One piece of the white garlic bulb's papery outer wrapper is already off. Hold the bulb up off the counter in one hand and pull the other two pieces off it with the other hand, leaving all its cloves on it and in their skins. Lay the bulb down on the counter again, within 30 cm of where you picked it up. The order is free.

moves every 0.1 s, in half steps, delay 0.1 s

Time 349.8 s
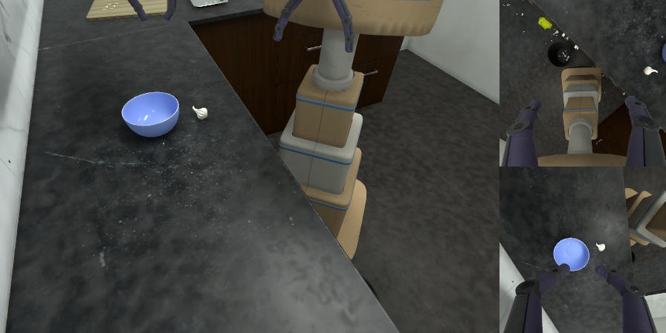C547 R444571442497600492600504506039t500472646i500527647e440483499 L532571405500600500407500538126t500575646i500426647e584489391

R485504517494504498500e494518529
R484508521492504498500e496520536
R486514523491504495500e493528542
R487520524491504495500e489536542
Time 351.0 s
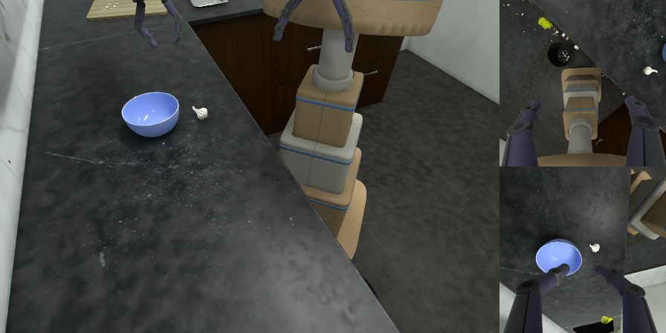C547 R445591447516594471598487514039t500472647i500527647e433511520 L532571405500600500407500538126t500575646i500426647e584489391

R569544467489466495500e476570465
R569536467490462497500
R569532467491458502500
R564528470492456506500e481540439
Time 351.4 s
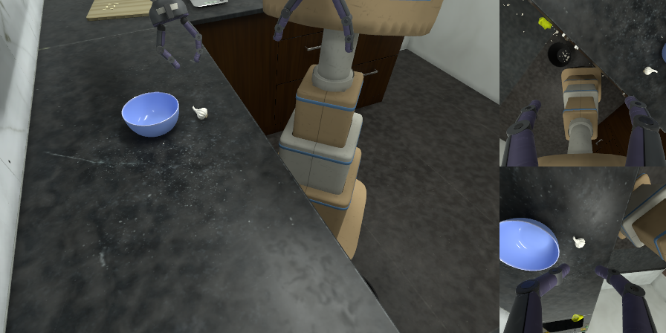C547 R459600440527591470591486540039t500472647i500527647e429526513 L532571405500600500407500538126t500575646i500426647e584489391

R556522476493454511500e485524434
R543516480493454517500e487500434
R532516488495454519500e490486431
R519512493498456522500e493478434
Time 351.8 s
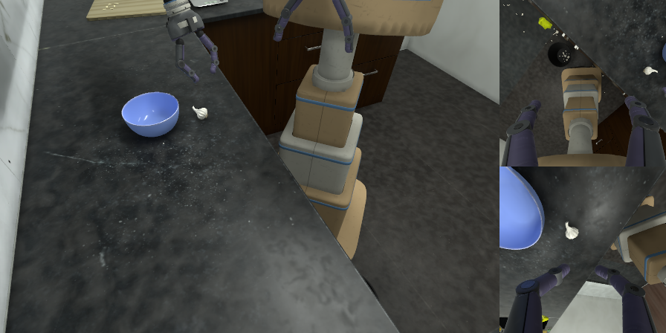C547 R470606434528593475573496569039t500472647i500527647e426531499 L532571405500600500407500538126t500575646i500426647e584489391

R507508498500460525500e497476441
R496506499500464525500e501470449 Le498498501
R489504501500468523500e503466457
R482500504500474523500e505468464
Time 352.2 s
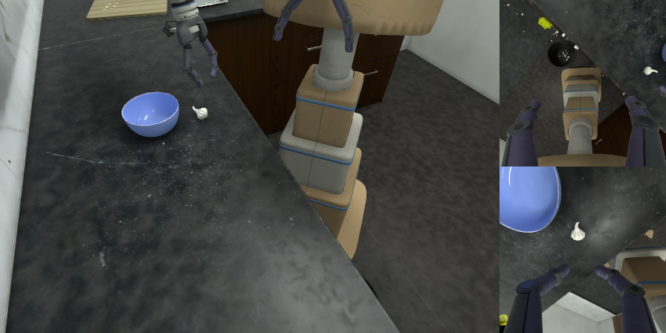C547 R470608434519596482550507586039t500472647i500527647e425526487 L532571405500600500408500538126t500575646i500426647e584488391

R481496503501478521500e506468469
R481496503501484519500e504472476
R482496504502488515500e505478481
R489496503501490511500e503486488
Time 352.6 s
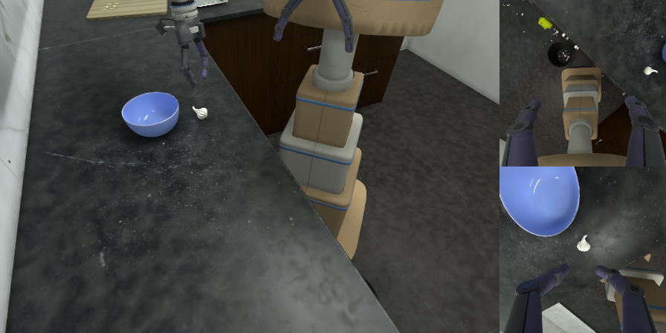C547 R465609434507598484535513593039t500472647i500527647e426519481 L532571405500600500407500538126t500575646i500426647e584488392

Re502492494
hold
R502496501
hold
hold
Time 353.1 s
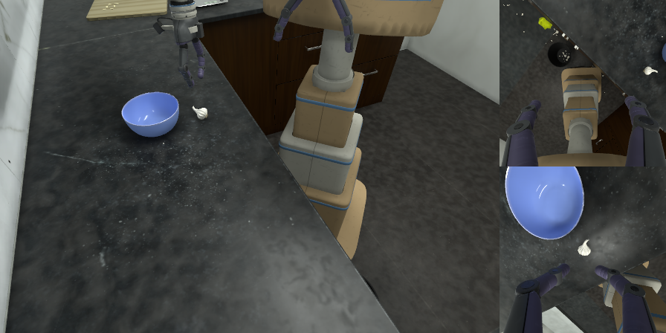C547 R463608434505599485532513594039t500472647i500527647e426517479 L532571405500600500407500538126t500575646i500426647e584489392

R504514499
R505534497
R503548497e500538485
R503554497e497546487
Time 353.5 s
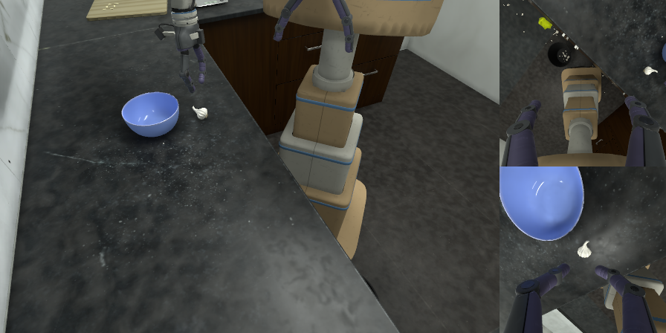C547 R464613434505599485532513594039t500472647i500527647e426519477 L532571405500600500407500538126t500575646i500426647e584489392

R503552497e499540489
R505542495e501526490 Le498498501
R505534497
R502524499498498499500
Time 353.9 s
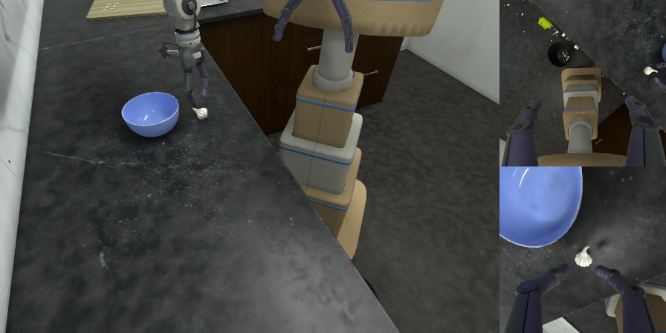C547 R464624432505599485532513594039t500472647i500527647e427527474 L532571405500600500408500538126t500575646i500426647e584488392

R502512501
hold
hold
R504496501
hold
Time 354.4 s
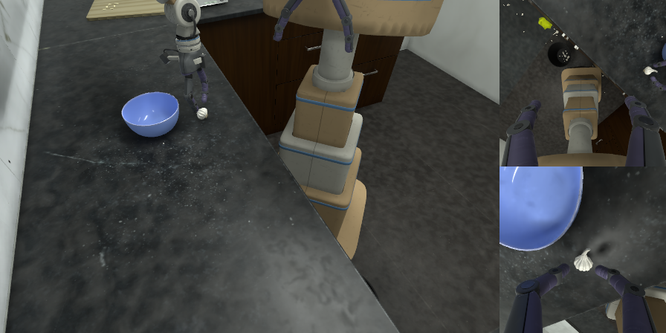C547 R464627432505599484531513594039t500472647i500527647e427529474 L532571405500600500407500538126t500575646i500426647e584488392

hold
R504510499494500500500
R507524498487500501500
R506528500489500501500
R504524499
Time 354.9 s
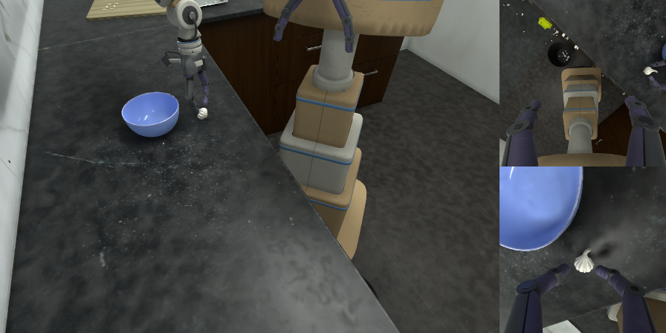C547 R464630432505598480531517594039t500472647i500527647e426531476 L532571405500600500407500538126t500575646i500426647e584488392

R503518497
R503512497
R504504499
Rt500506500i500494500
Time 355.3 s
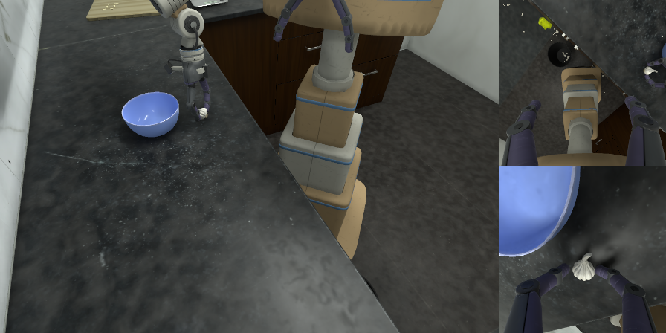C547 R464635431505598479531519593039t500472647i500527647e427534475 L532571405500600500407500538126t500575646i500426647e584488392

Ri500495500
R502498501t500506500i500495500
Rt500502499i500498499
Rt500505498i500493498
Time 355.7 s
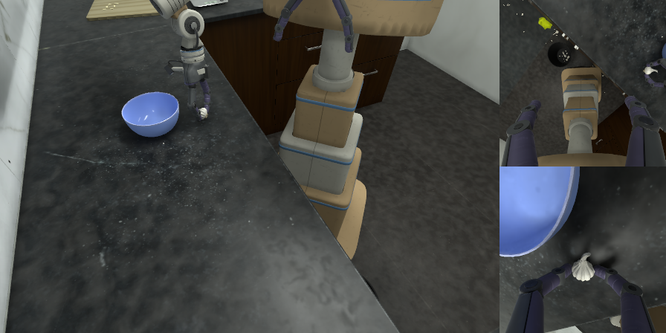C547 R465635431505598478531519593030t500476647i500523647e427534475 L532571405500600500407500538126t500575646i500426647e584488392

Rt500507497i500489496
Rt500509497i500487496
hold
hold
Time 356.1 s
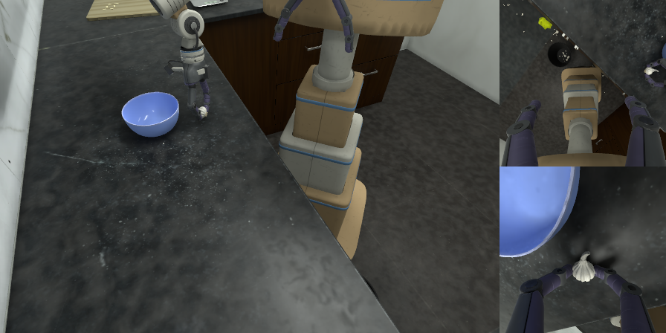C547 R465635431505598478531519593025t500479645i500521646e427535475 L532571405500600500407500538126t500575646i500426647e584488392

hold
hold
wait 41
R502478501 L499506496497506512500t500492500i500508500
R502458499 L493516488492512523500t500488500i500512500
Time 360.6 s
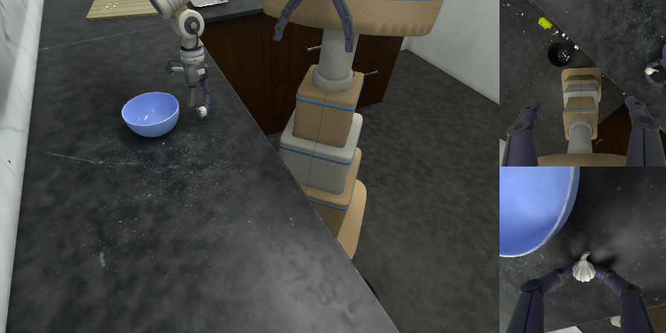C547 R465635431505598478531519593025t500479645i500521646e427535475 L532571405500600500407500538126t500575646i500426647e584488392

R506442491501502498500 L488526482489518532500t500489500i500511500
R511438482503508495500 L485532477487522540500t500492500i500511500
R517450469508524486500e505466472 L483534477486524544500t500494500i500511500
R522464458513540476500 L482536474485526548500t500495500i500511500e547540448
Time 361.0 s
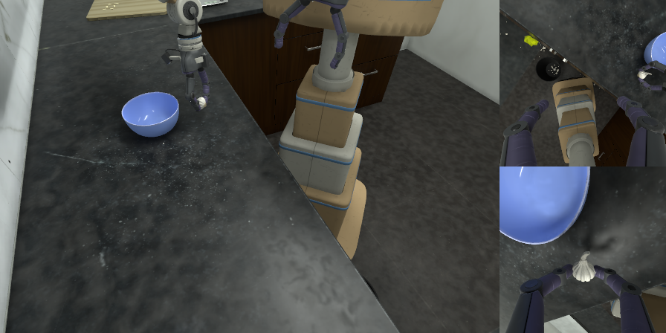C547 R465625429506597478533518592025t500479645i500521646e426529476 L528576401479598494414484549104t500561646i500440647e591492384

R524476449514546471500 L480538474485526548500t500494500i500511500e552550446
R526480443514548471500 L480538474487526550500t500493500i500511500
R527480439515550469500 L480538474485526550500t500492500i500511500
R529480439515550469500 L480538474485526550500t500492500i500504500
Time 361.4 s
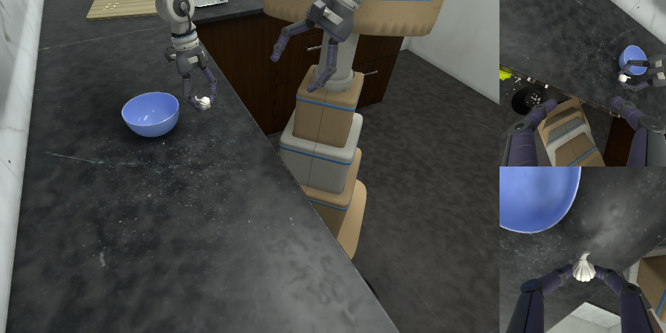C547 R470619419519597484563501578025t500479645i500521646e428525468 L523584395446584492434464566083t500553646i500454647e601503372

R529482439515550469500 L478540473485526550500t500492500i500504500
R528482441514548471500 L479540470485524550500t500492500
R528482443514548471500 L482540468485524550500t500502500i500504500e580630495
R528482443514548471500 L480542466484524552500t500492499i500518497
